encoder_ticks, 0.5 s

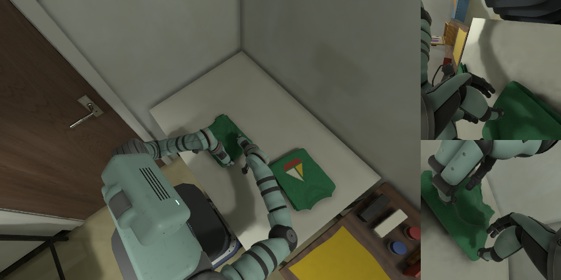R joints 65 15 -68 80 68 -40 -17, 471 169 842, 36 23 -91, -10 97 21, 35, tips 12 16 105, 18 63 106, 4 63 105. L joints 11 27 -18 133 75 -113 -14, 363 161 842, 35 23 -91, -9 97 21, 34, tips 12 -16 105, 18 -63 105, 3 -63 105. Torso joints 246. Base. Camera 207 -173 1859, 12 40 -91, 84 -53 -12
2784,2214,1279,2958,2821,1590,1858,35,12,16,105,18,63,106,4,63,105,2172,2354,1848,3565,2896,761,1884,34,12,-16,105,18,-63,105,3,-63,105,246,0,0,2048

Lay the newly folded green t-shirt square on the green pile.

2779,2210,1276,2947,2820,1601,1847,35,13,15,105,18,63,106,4,63,105,2165,2348,1844,3555,2878,778,1864,35,13,-16,105,18,-63,105,3,-63,105,246,0,0,2048
